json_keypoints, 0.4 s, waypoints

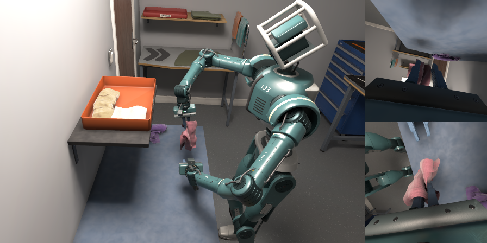R 412 -123 219, -20 7 -98, 98 0 -20, 9. L 406 20 101, 8 -90 -42, 100 9 0, 29. Base. Camera 506 1023 1028, -5 -83 -56, -100 2 6
{"right": {"points": [436.1, -131.5, 336.6, 397.8, -123.0, 222.2, 426.2, -122.9, 216.4]}, "left": {"points": [396.5, 128.4, 151.2, 430.3, 21.9, 100.9, 381.9, 17.8, 100.8]}, "base": [0.0, 0.0, 0.000]}

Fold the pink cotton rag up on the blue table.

{"right": {"points": [437.6, -131.7, 336.0, 399.5, -123.0, 221.8, 424.4, -123.0, 216.3]}, "left": {"points": [404.4, 124.1, 150.1, 436.3, 15.9, 102.5, 387.8, 12.5, 102.4]}, "base": [-0.1, 0.1, 0.000]}
